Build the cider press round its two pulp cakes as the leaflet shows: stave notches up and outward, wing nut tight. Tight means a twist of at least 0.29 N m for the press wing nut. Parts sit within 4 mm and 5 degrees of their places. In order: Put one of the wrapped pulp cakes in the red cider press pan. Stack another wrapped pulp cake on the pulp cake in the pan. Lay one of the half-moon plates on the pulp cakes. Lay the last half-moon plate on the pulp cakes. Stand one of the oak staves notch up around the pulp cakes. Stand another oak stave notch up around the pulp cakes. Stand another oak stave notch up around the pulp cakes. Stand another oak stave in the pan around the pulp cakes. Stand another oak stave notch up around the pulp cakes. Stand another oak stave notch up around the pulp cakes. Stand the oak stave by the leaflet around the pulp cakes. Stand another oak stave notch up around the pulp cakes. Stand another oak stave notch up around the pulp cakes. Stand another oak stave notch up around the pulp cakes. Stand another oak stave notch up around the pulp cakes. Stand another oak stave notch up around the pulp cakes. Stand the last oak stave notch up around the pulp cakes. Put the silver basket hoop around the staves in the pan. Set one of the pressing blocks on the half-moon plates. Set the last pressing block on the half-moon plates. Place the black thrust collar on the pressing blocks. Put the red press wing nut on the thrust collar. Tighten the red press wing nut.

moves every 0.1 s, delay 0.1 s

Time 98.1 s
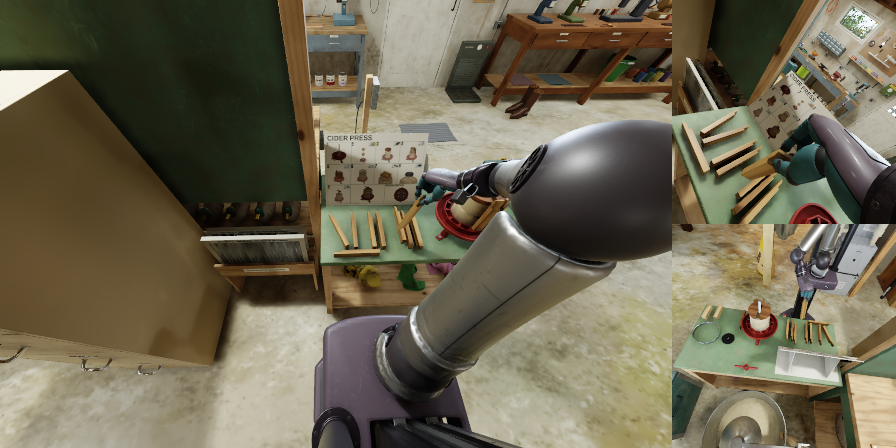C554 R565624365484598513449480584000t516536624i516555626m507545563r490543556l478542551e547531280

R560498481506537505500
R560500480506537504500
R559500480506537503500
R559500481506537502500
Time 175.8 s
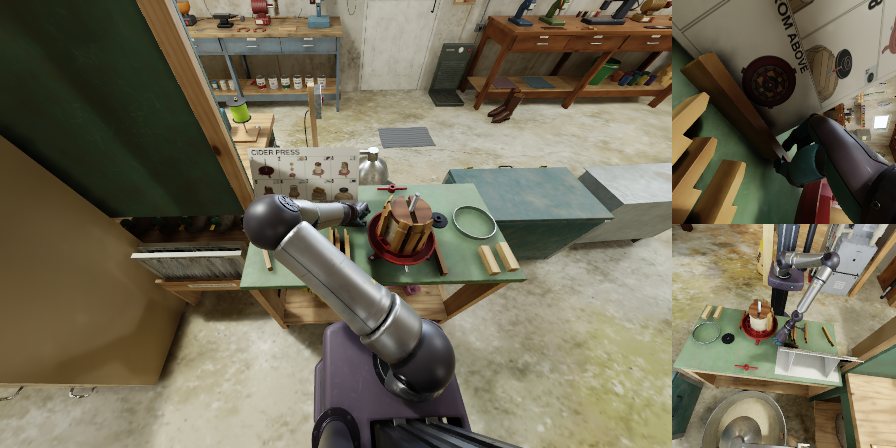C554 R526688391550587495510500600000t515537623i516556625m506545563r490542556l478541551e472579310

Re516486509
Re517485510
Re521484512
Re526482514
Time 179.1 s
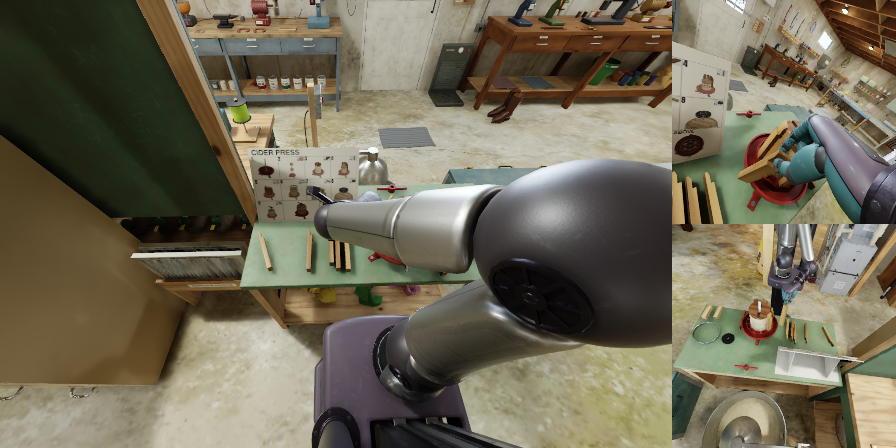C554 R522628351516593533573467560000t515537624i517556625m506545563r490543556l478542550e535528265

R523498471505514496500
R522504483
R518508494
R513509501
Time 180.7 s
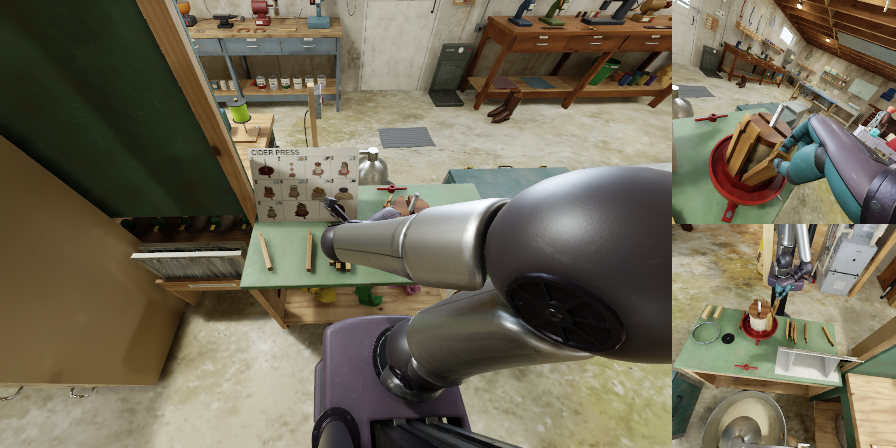C554 R534630345524589539581460543000t515537624i517556625m506545563r490543556l478542550e534528266

R503505500
R499503494
R498501489499501501500
R501499496494501504500
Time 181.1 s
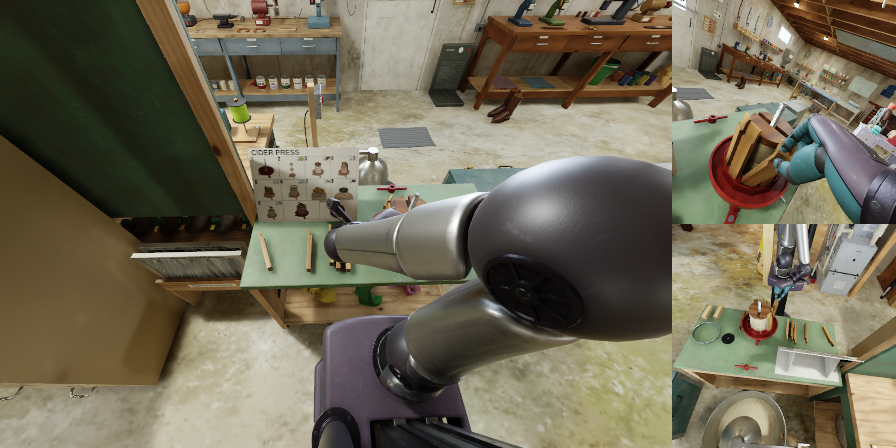C554 R535632346523589540582460542000t515537624i517556625m506545563r490543556l478542550e533528267

R507497508489502507500
R512497520485502509500
R515497526484502510500
R516499528484501509500
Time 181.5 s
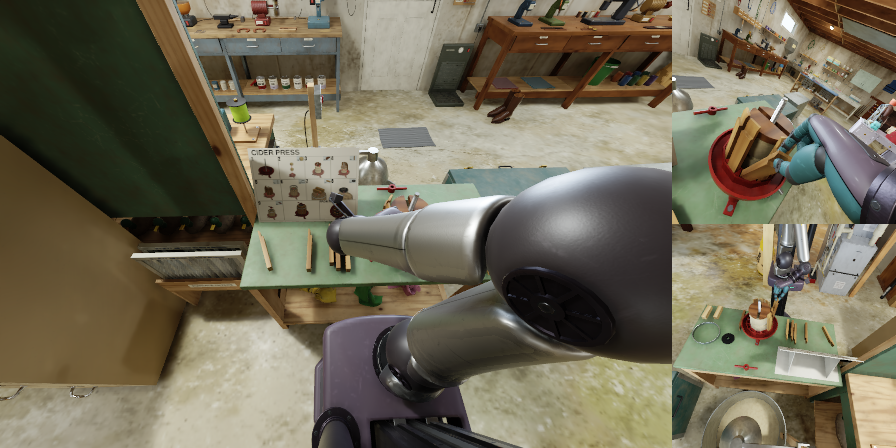C554 R536632346519593532584468543000t515537624i517556625m506545563r490543556l478542550e535528265

R516501527486501508500
R513501520491500506500
hold
hold
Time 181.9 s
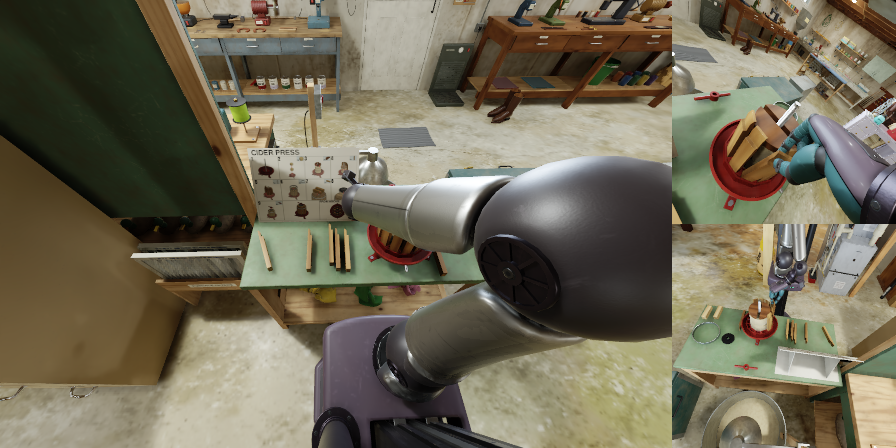C554 R540633355510598515587484546000t515537624i517556625m506545563r490543556l478542550e533528268

hold
R501499499500500500500
hold
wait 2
R505503506497500502500
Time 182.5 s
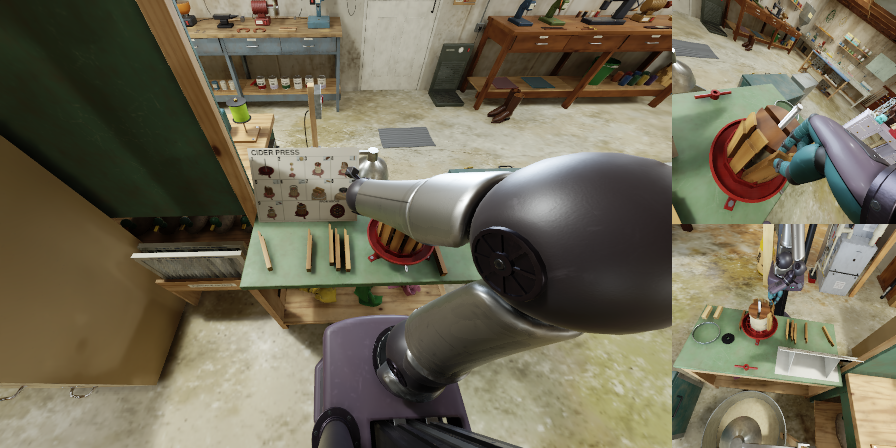C554 R541632355509599514587485547000t515537624i517556625m506545563r490543556l478542550e533528268

R508507511495500504500t501506498i501494498
R509508511495500504500t500502499i500498499
R506506507t500499500i500501500
R503503502t500497500i500503500
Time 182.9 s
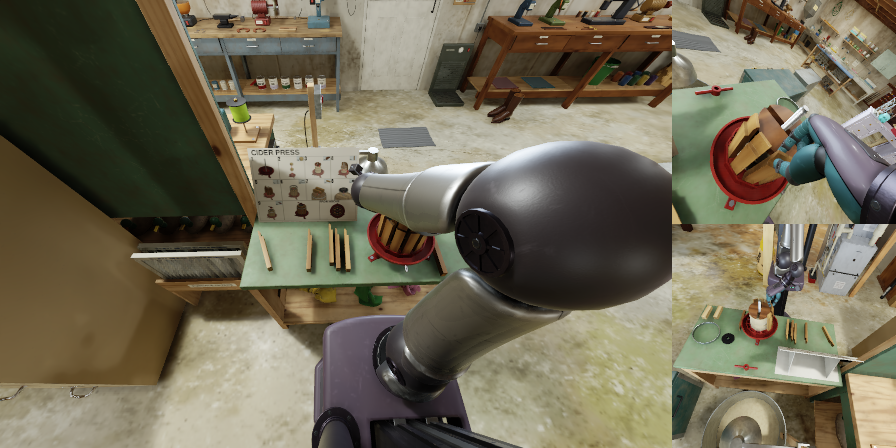C554 R543635358506599510588490547000t515536624i517557625m506545563r490543556l478542550e532529271

Rt500497500i500503500
hold
Ri499503500m500499503r500498502l500499502
Rm500500504r500499504l500499503
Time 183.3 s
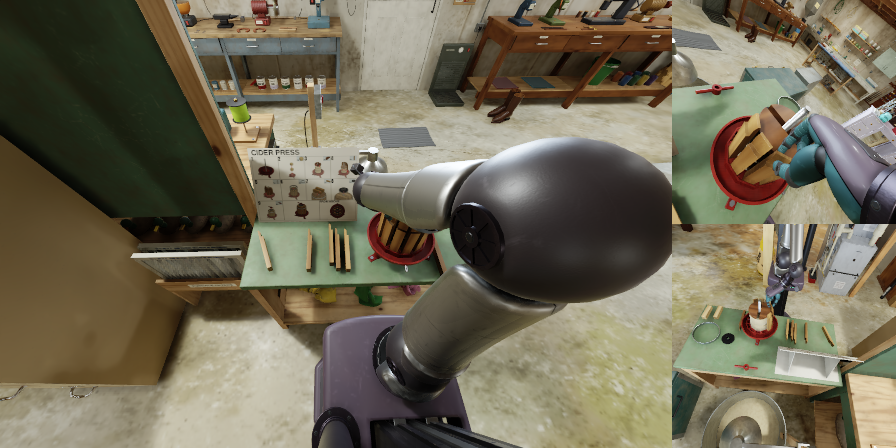C554 R543635358506599510588491547004t515533624i517560625m506545563r490543556l478542550e531529272

Rt500499500m500499508r500498507l501498506
R501495499l501499503
R501488499m500501504r500499503
R498478500m500500502r500500502l501499503
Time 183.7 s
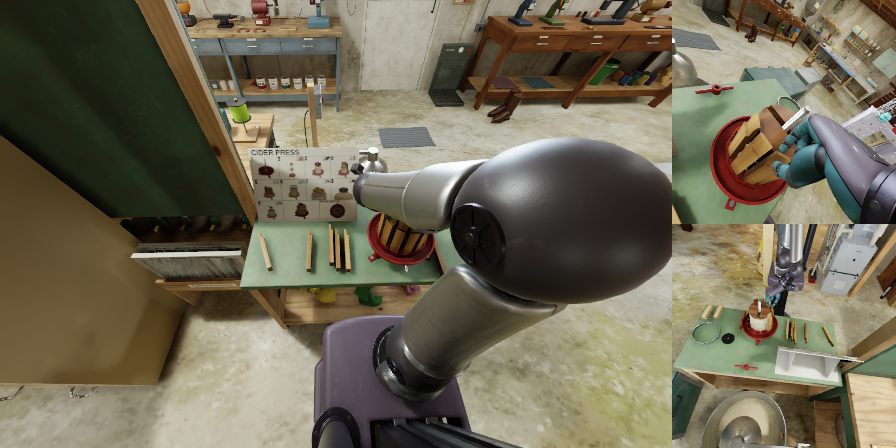C554 R543634358506599510588491547006t515532624i516562625m506544571r490541562l479540555e532529271

R493469500499501500500m500500502r500500502
R479473502m500500502
R459490505m500500502r500500502l500500502
R441510508498501501500t500498500i499502500
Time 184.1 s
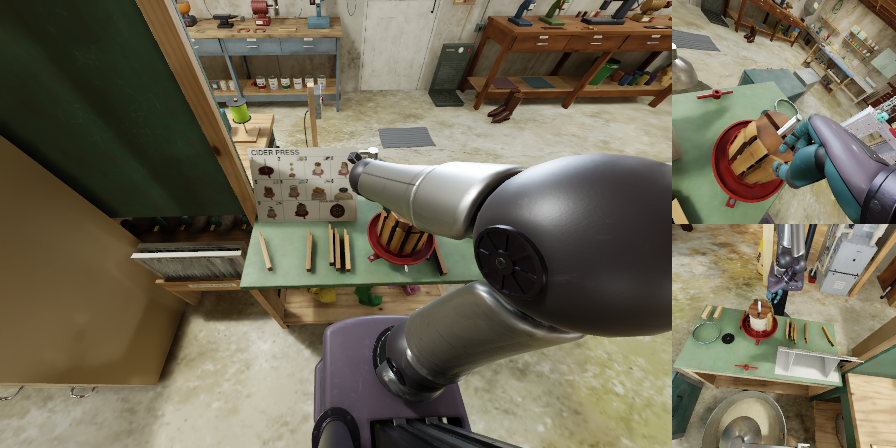C554 R539626359506599509588491546006t515532624i516562625m507544573r490541564l479539558e534528268

R430524510r500499501
R427530510498502501500m500500501
R427533510498502501500
R427533509
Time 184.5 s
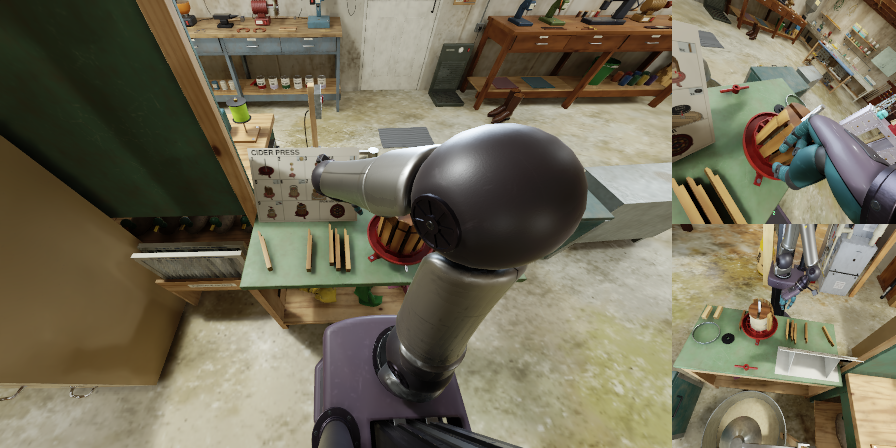C554 R518633362505600507589492545008t515530624i515563625m507544574r490540566l479539559e526530278

R427533509499502502500
R427533509499502502500
R428533509499502502500
R428533509498501502500
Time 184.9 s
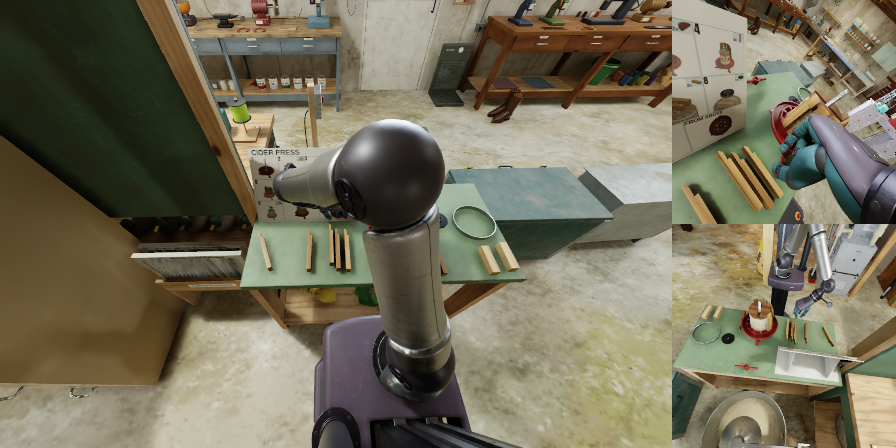C554 R492645365504600505590494543009t515530624i515563625m507544574r490540566l479539559e508539294

R427533509498501502500
R427532509498501502500
R427533509
R428533509499502502500
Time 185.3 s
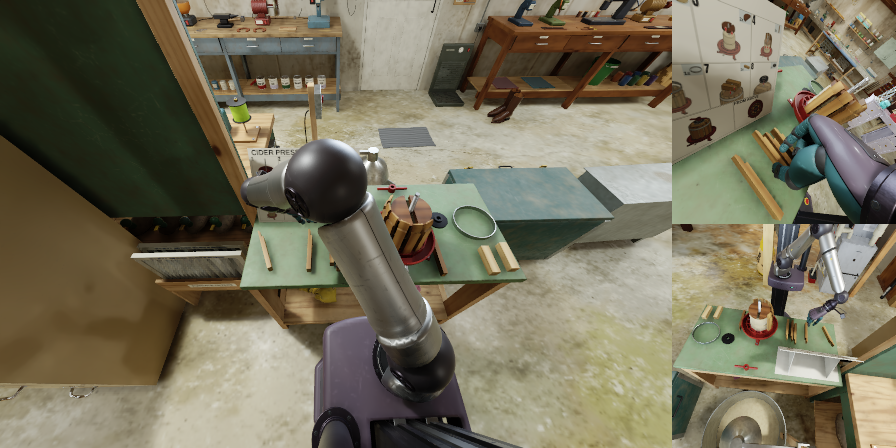C554 R468656368503600503591496542009t515530624i515563625m507544574r490540566l479539559e493551303

R428533509
R428533509499502502500
R427532509499501502500
R431531509498501502500
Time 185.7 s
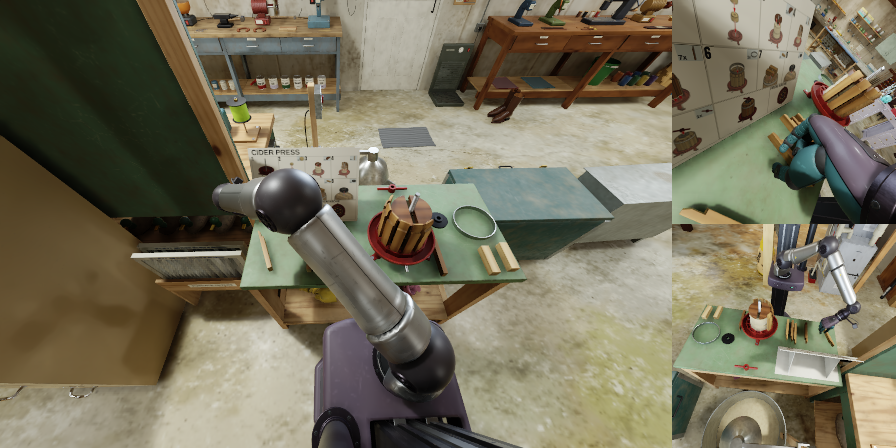C554 R448665371502600502592498540009t515530624i515563625m507544574r490540566l479539559e482564308

R437528508499501502500
R448524506
R461518505500501501500
R474511502
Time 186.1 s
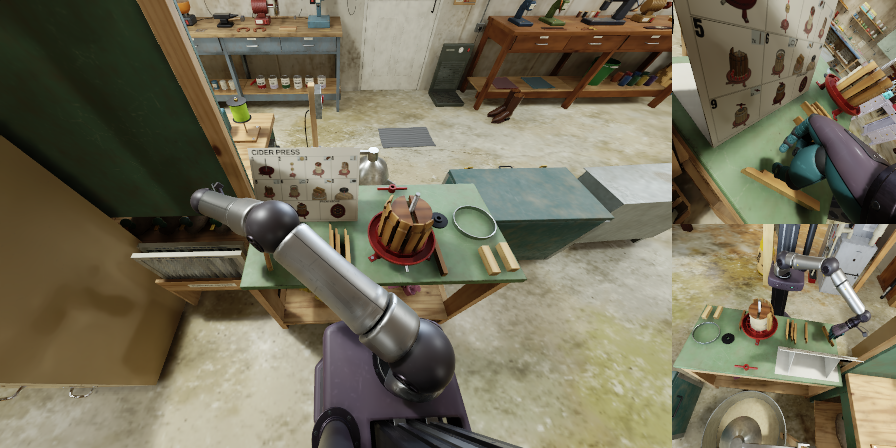C554 R428674374501600500592499539009t515530624i515563625m507544574r490540566l479539559e470586311

R487505501500500501500
hold
hold
hold
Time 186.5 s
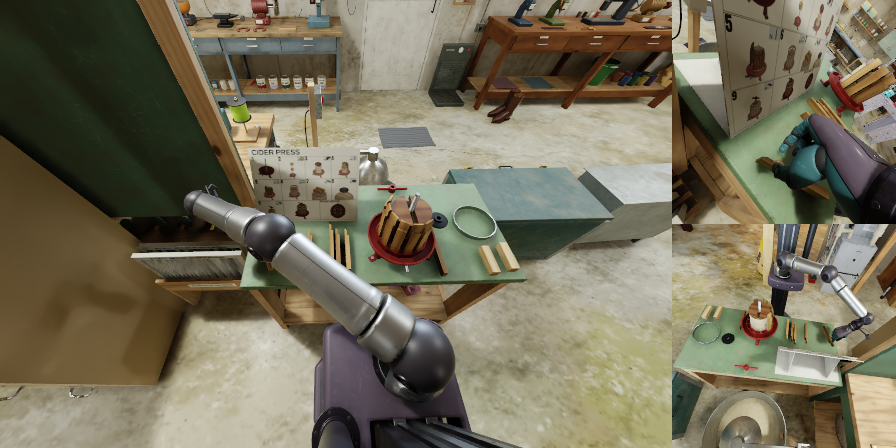C554 R423676374500600500592500539009t515530624i515563625m507544574r490540566l479539559e467596312

R501499499
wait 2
R501506499
R502514499
R502523499
R502526499
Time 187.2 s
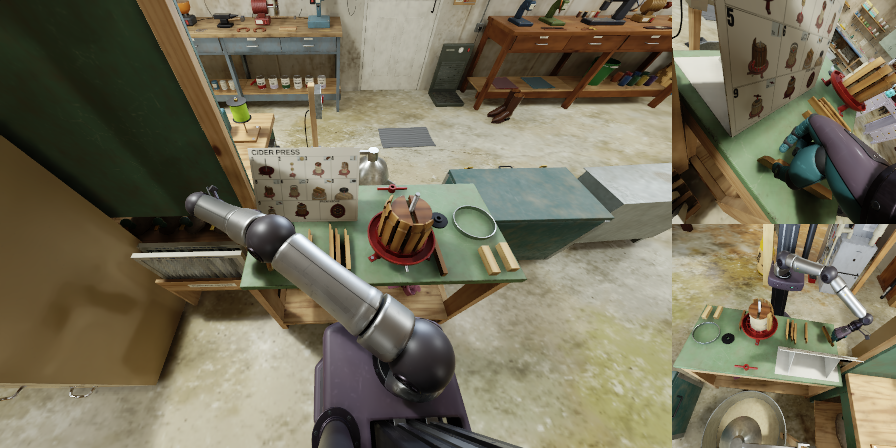C554 R423679374500600500592500539009t515530624i515563625m507544574r490540566l479539559e467597312

R502524499
R502517499t500504500i501495500
R501511499
R501505499i501495500
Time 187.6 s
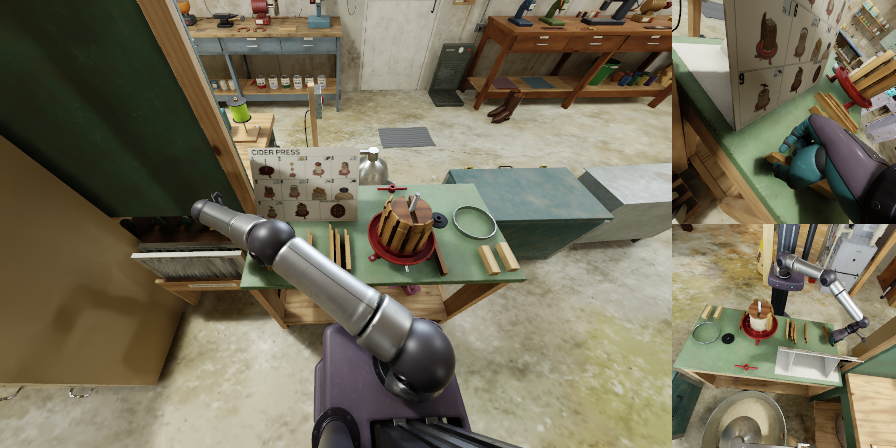C554 R423686374500600500592500539006t515532624i516561626m507544574r490540566l479539559e466602313

Rt500503500i500495500
Rt500503500i500495500
Ri500495500
Rt500501500i500498499
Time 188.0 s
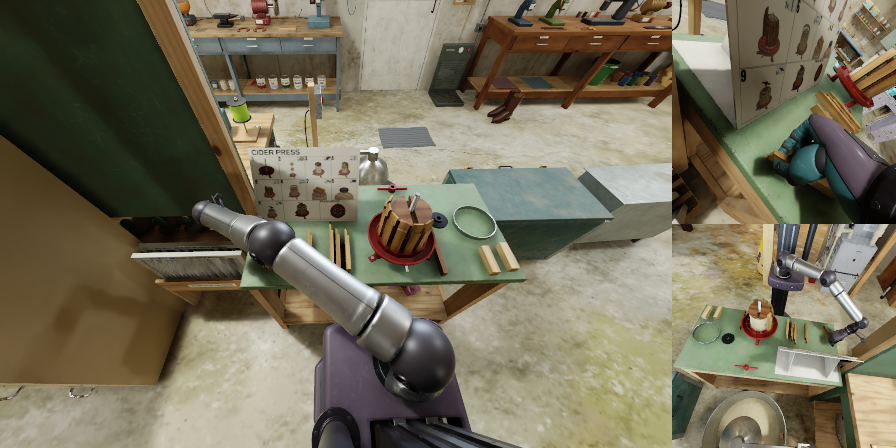C554 R423687374500600500592500539000t515535624i516556626m507544574r490540566l479539559e466603313

R501500499t500505499i501494498m500499499r500500499l500500499
Rt501509497i502490496m500500497r500500497l500500497
Rt501511496i502489496l501500497
R501497499i502489496m500500497r500500497
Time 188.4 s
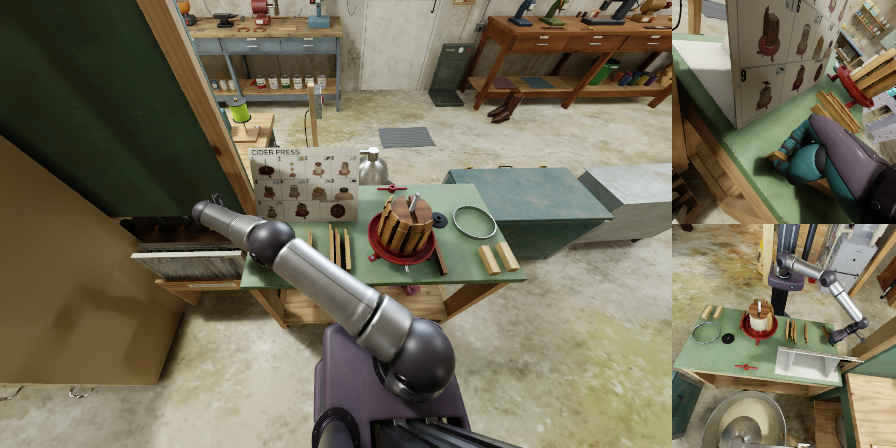C554 R423687374500600500592500539000t515536624i516555625m507544572r490540563l479539557e466604313

R502492499t501509497m500500497r500500497l501501497
R502483498i502490497m500500497
R502474497t501508498m500500497r500500497
R503464494i501491497m500500497r500500497l500500498
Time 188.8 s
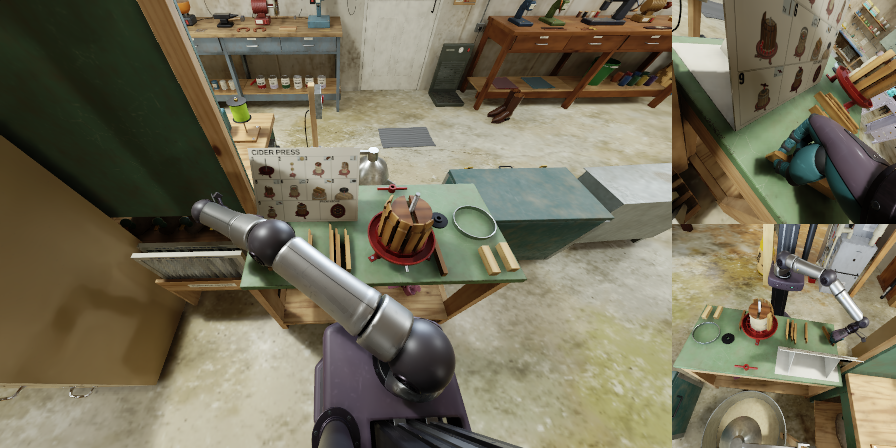C554 R423684374500600500592500539000t515536624i517555626m507544568r490540560l479540554e466600312

R505456490m500500497l500500498
R508448482m500500497r500501498e511451491
R513443472m500500497l500501498
R517440461i501492497r499501499
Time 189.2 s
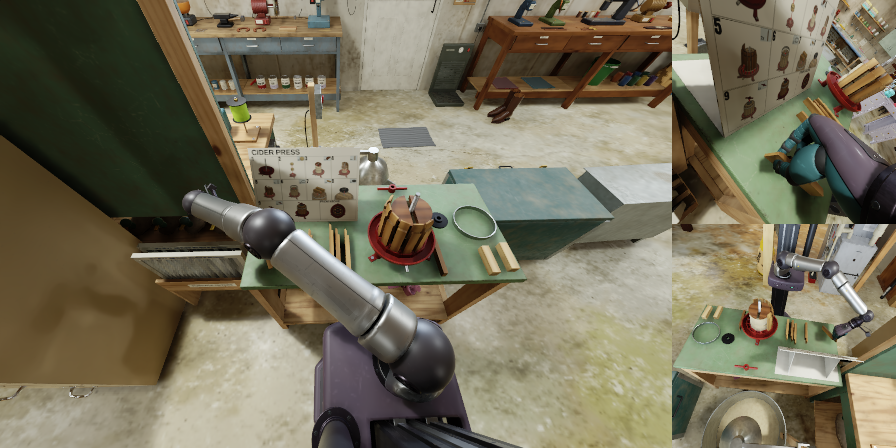C554 R425669370500600500592500539000t515535624i516554625m507544565r491541558l479540552e469585309

R520440453
R524440455499496500500m500501499r499501499l500501499
R529439467498489501500
R540445486496480502500
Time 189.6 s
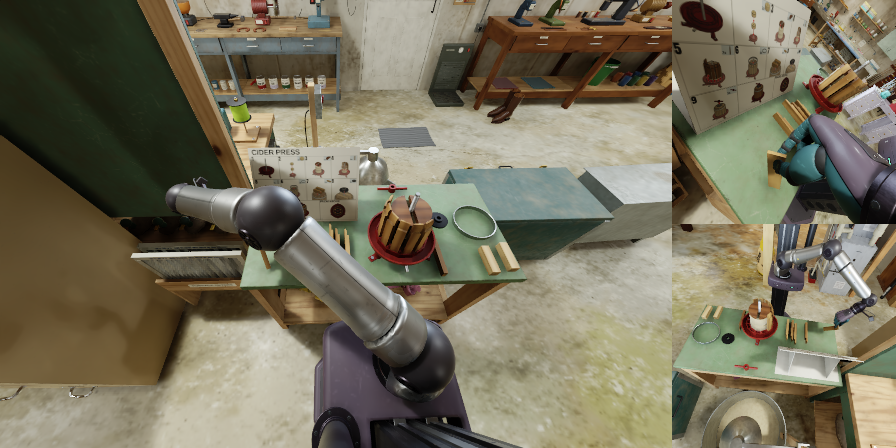C554 R431653358499600500591501541000t515535624i516554625m507545563r490541557l478541551e475568303

R554457506495472503500r500502499
R566470521494468503500
R572479529493466503500
R573483532493465502500
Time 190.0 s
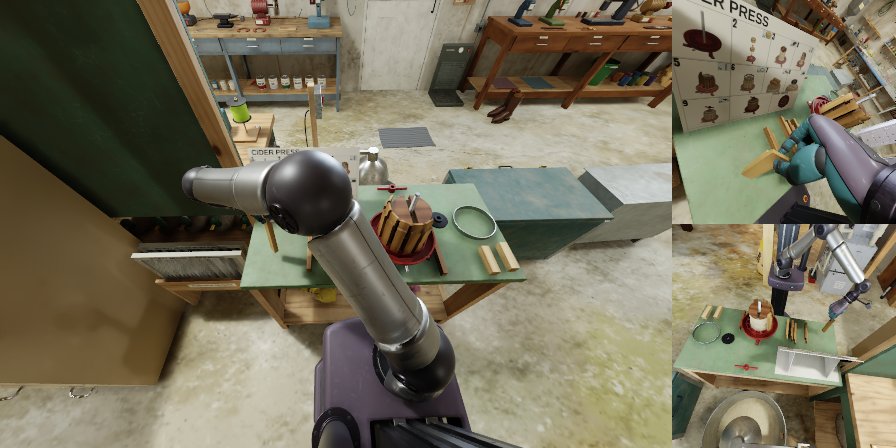C554 R447639360497600494575506565000t515535624i516554625m507545563r490543556l478542550e492549297

R574485533493465501500
R574486533493465501500
R574485533493465500500
R573485533494465500500
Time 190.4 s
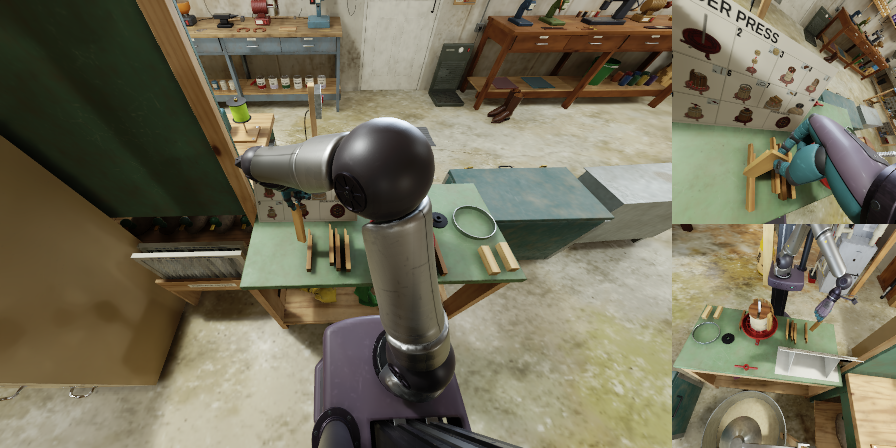C554 R472634371500599484541515590000t515535624i516555625m507545563r490543556l478542550e515537294

R573485533494465499500
R573486533494465499500e544495505
R573485534494465498500
R572486533494465497500
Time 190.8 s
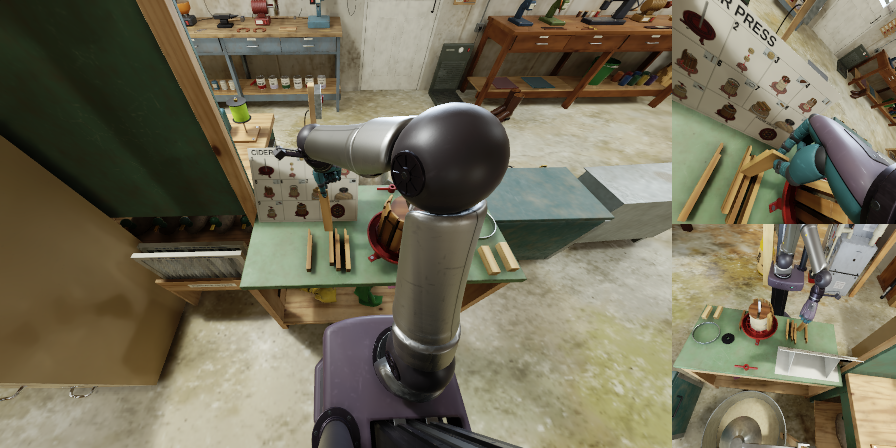C554 R495630382509597478505522598000t515535624i516554625m507545563r490543556l478542550e529535295

R570486532495466497500
R565488528495468497500
R560489525496471497500
R554492521497474497500
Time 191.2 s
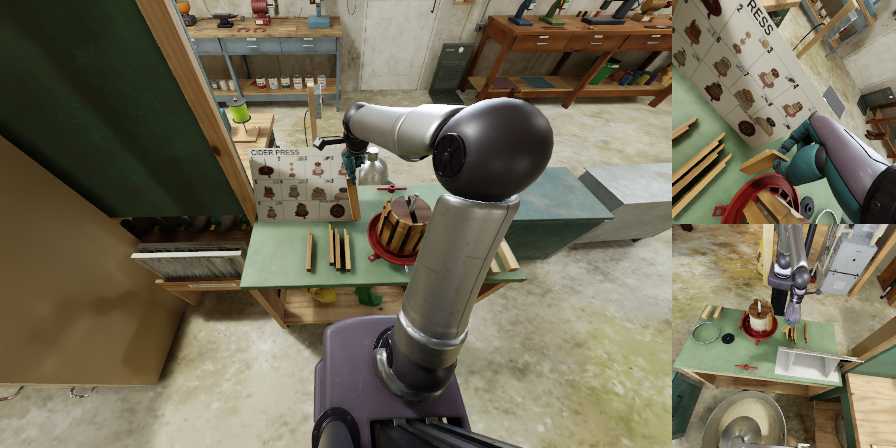C554 R514627391519596477476527593000t515535624i516554625m507545563r490543556l478542550e537536299

R549496516498477497500
R542501509498483498500
R534506502499489498500
R525508497
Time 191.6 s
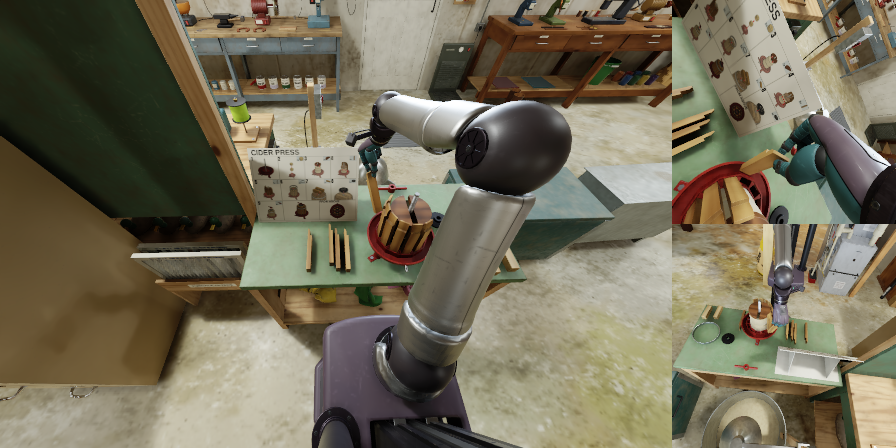C554 R531626396527594480454531584000t515535624i516554625m507545563r490543556l478542550e547539303

R517509494
R510507494500500500500
hold
hold
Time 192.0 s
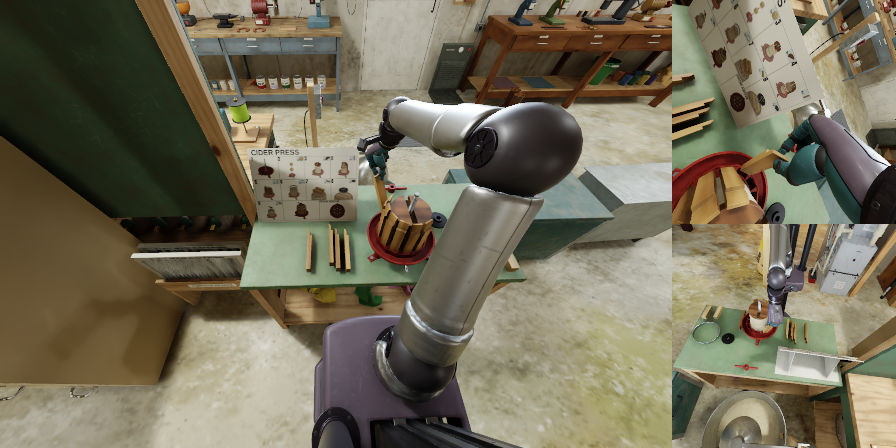C554 R535629395528594481453531583000t515535624i516554625m507545563r490543556l478542550e548539303

R501500499
R501500499
hold
Rt502509497i501493498
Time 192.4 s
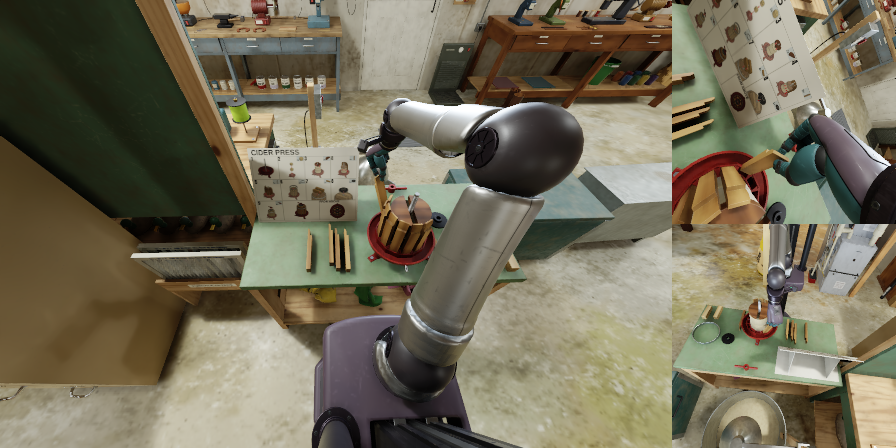C554 R535629395528594480453531583000t515535624i516554625m507545563r490543556l478542550e549539302

hold
hold
R505502495500499499500
R509506492501498498500
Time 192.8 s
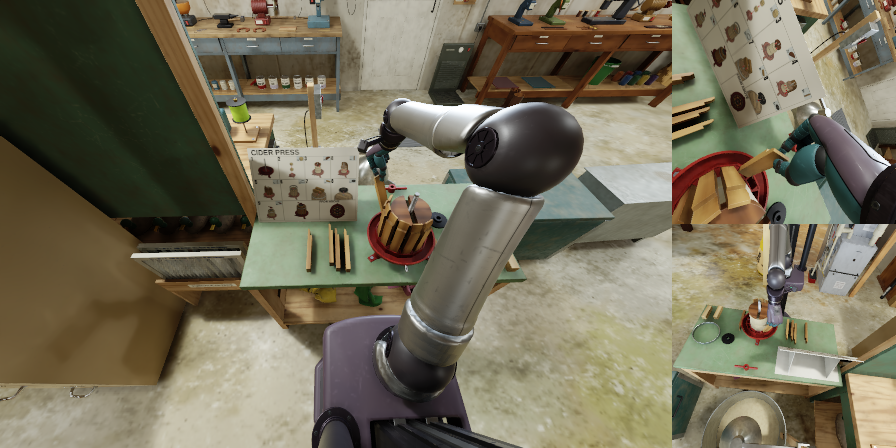C554 R535629395528594480453531583000t516536624i516555626m507545563r490543556l478542550e549539302

R511508491
R509508492
R505506495
R501505497
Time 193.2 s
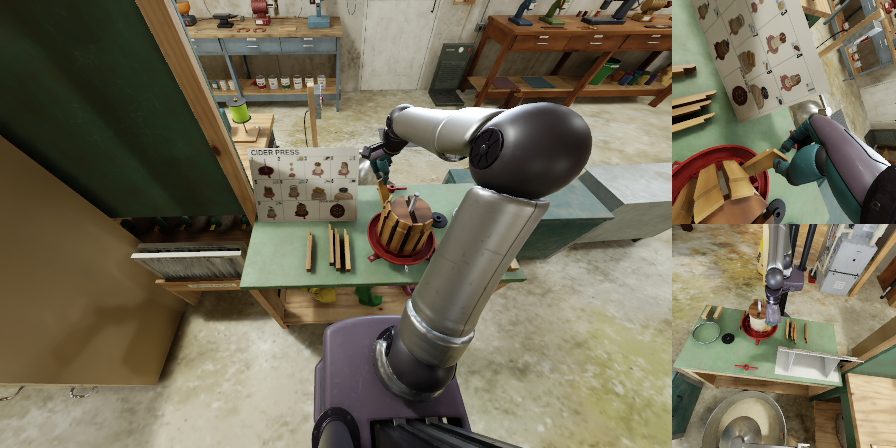C554 R538632393530594482452531582000t516536624i516555626m507545563r490543556l478542550e549538301

R494503500
R489501501501500502500
R496499498504501506500
R508496493507501511500
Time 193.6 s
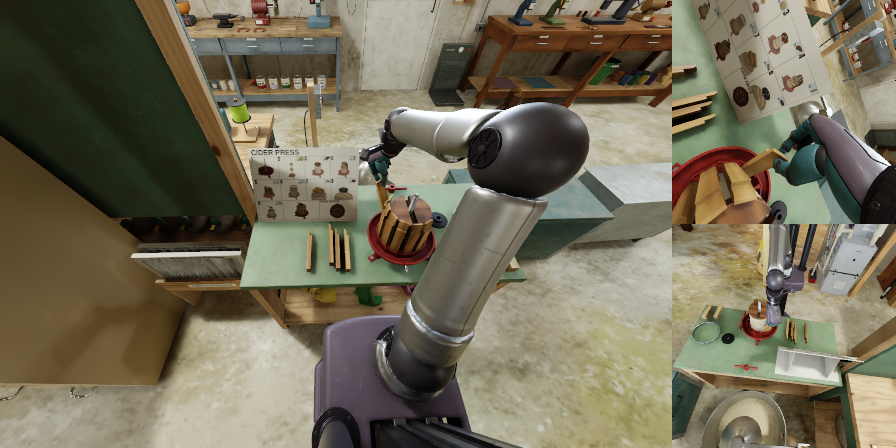C554 R536633393529594482452530582000t516536624i516555626m507545563r490543556l478542550e549538301

R521496487509502515500
R527497485510502516500
R529501484509502516500
R528502484508501514500
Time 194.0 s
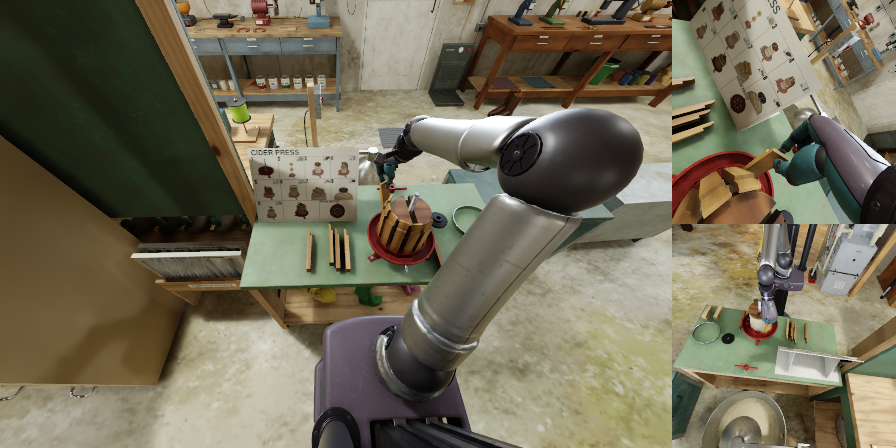C554 R542632389512599492450513586000t516536624i516555626m507545563r490543556l478542550e557536294

R520502488506501510500
R512502492t500507498i502491497
hold
R501499498500500501500
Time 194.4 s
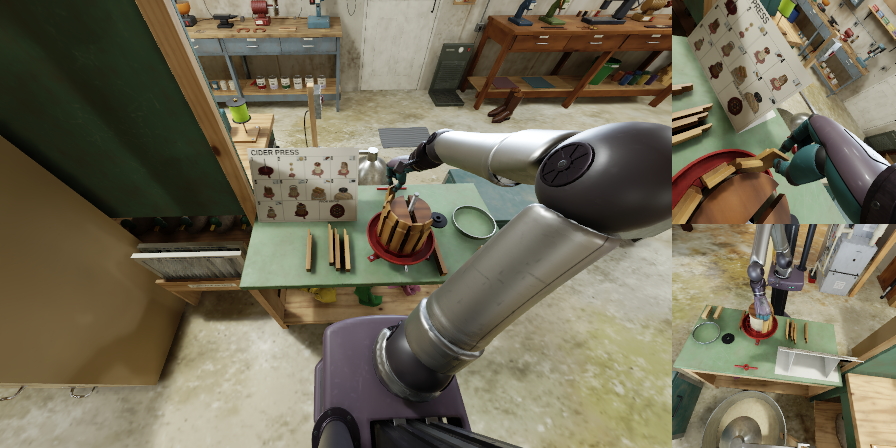C554 R547633387504600497450505586000t516536624i517555626m507545563r490543556l478542550e562537290

hold
hold
R500499499
hold
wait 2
